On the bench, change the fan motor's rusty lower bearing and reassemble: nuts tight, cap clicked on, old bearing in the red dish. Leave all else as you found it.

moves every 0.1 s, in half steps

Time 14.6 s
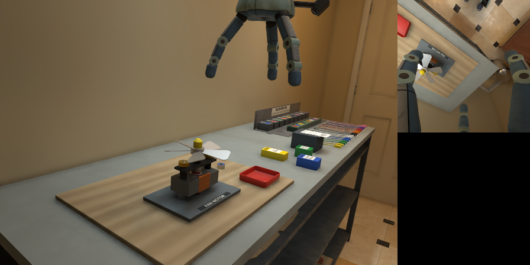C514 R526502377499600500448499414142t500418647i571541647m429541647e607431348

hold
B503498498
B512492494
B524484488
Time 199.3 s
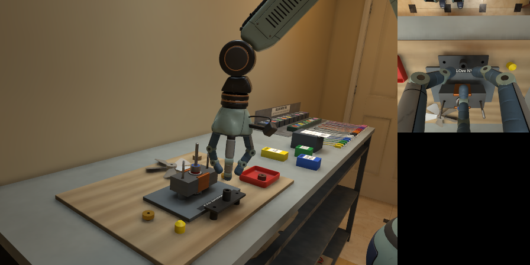C514 R521560408500600500407500464032t500476646i521512646m479512647e581436393

hold
R500500500499498502500
hold
R500500500500500500500
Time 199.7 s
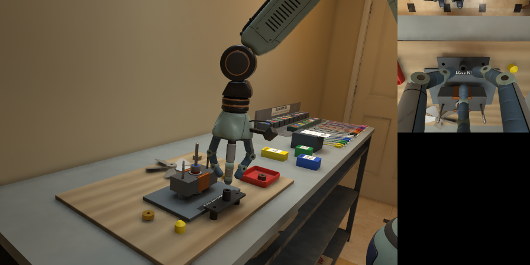C514 R521561408500600500407500463032t500476646i521512646m479512647e580436393

hold
hold
R499520502
R499538502
R499544502
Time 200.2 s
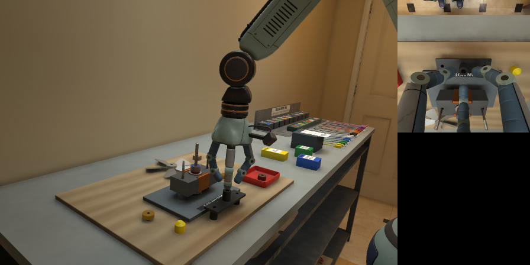C514 R521564408500600500407500463032t500476646i521512646m479512647e578437394

R500538500
R500530500
R501522498
R500512500
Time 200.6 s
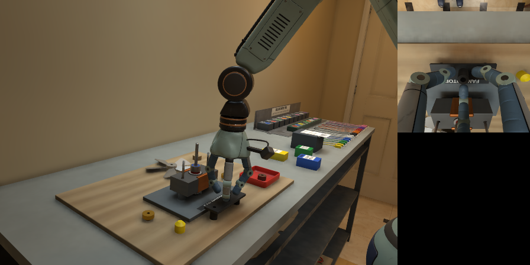C514 R521571408500600500407500463032t500476646i521512646m479512647e573440395

hold
hold
Rt500505500i496498500m504498500
hold
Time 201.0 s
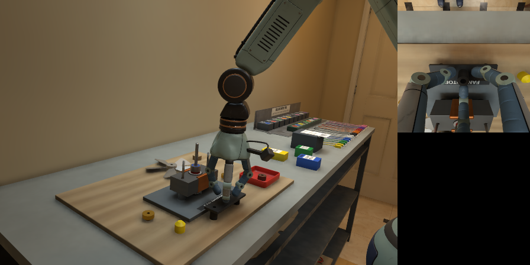C514 R521572408500600500407500463031t500477646i520512646m479512647e573441396

Ri496498500m504498500
Rt500505500i496497500m504498500
Ri496497500m504498500
Rt500505500m504497500
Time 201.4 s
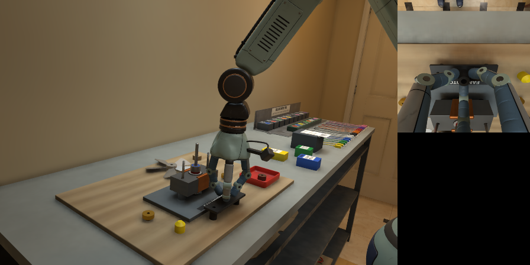C514 R521572408500600500407500463019t500483647i515509647m485509647e573440396

Rt500499500i496498500m505497500
Rt500501499i499499499m501499499
Rt500505498i494496497m506497497
Rt500510496i489494494m510494494
Rt500512494i486493492m514493492
R500496500t500511495
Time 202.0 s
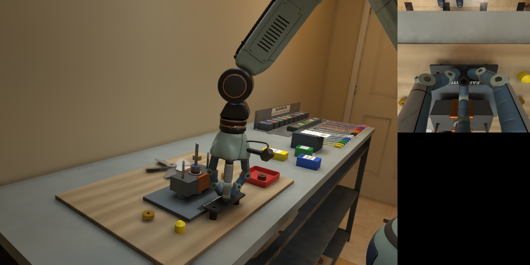C514 R521572408500600500407500463016t500484646i514508646m486508646e573441396

R500490500i487492493
R500482500m513492493
R500478500
R500484500
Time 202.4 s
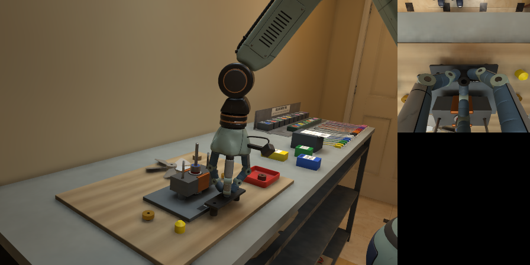C514 R521569408500600500407500463015t500485646i514508646m486508646e575439395

hold
R500498500
hold
R500494500
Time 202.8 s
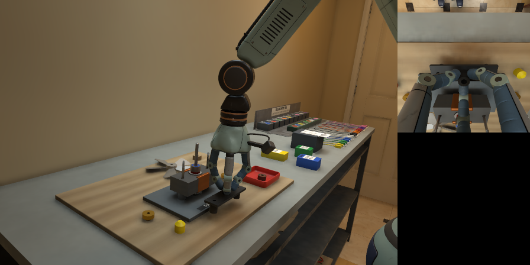C514 R521568408500600500407500463015t500485646i514508646m486508646e576439395

R499474502
R496448504
R485422512500502500500
R475410523
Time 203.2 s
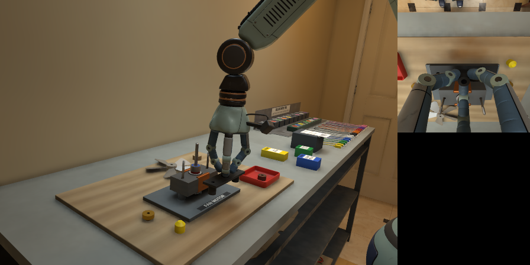C514 R519555410500600500407500464015t500485646i514508646m486508646e581435393

R463414533
R452420543
R442436549
R441456551501500498500
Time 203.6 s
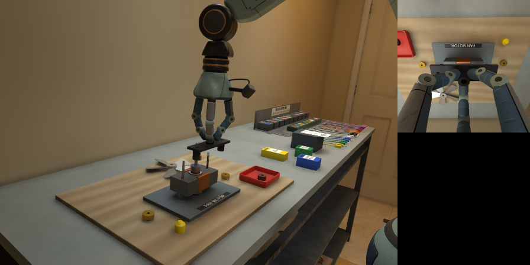C514 R508540419500600499407500464015t500485646i514508646m486508646e582435394

R454480542
R471500526
R486506511
R496502503
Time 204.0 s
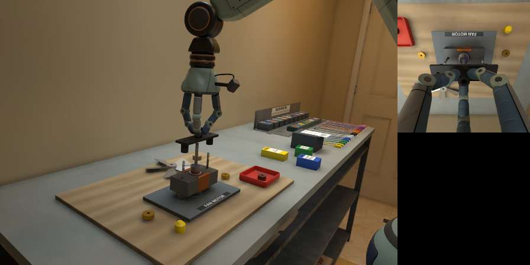C514 R502539424501600500407501464015t500485646i514508646m486508646e576439397

hold
hold
R499506502
R499512502
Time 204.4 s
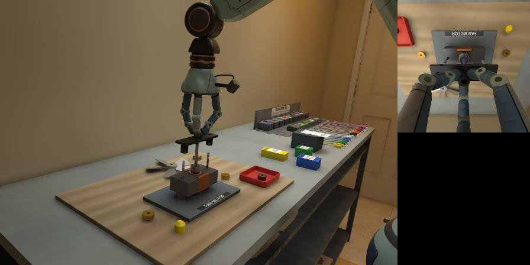C514 R502539424501600500407500464015t500485646i514508646m486508646e576439397

R499516502
R500518500
R500512500
R500504500
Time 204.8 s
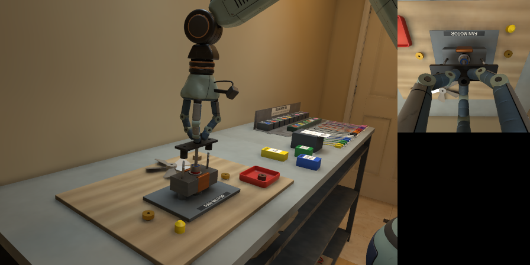C514 R502543424501600500407500464015t500485646i514508646m486508646e574440398

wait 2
R500506500
R500512500
R500514500
R500514500i487493493m513494493
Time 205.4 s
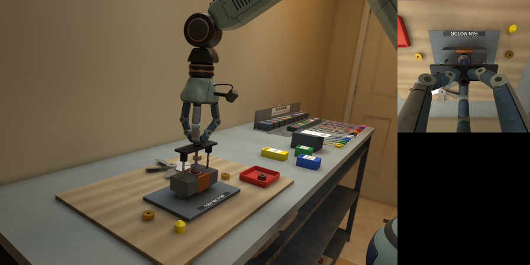C514 R502545424501600500407501464015t500485646i514508646m486508646e574441398

hold
hold
hold
R500516500
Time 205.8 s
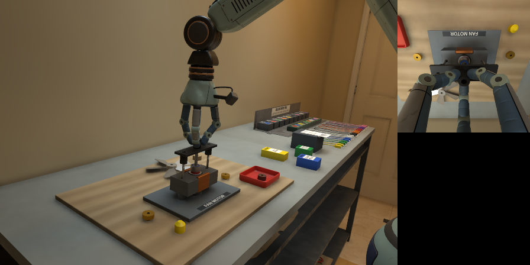C514 R502546424501600500407500464015t500485646i514508646m487508646e573441398

R500532500
R500536500
R501532498
R500526500
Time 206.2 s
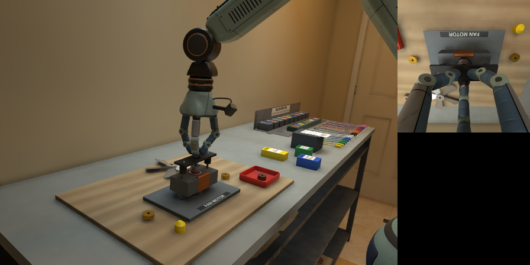C514 R502552424501600500407501464015t500485646i514508646m487508646e570443400

R500520500t500507497i490494495m510494495
Rt500502499i496498498m503498498
Rt500499500i501501500m499501500
R500500500t500497500i503502500m497502500
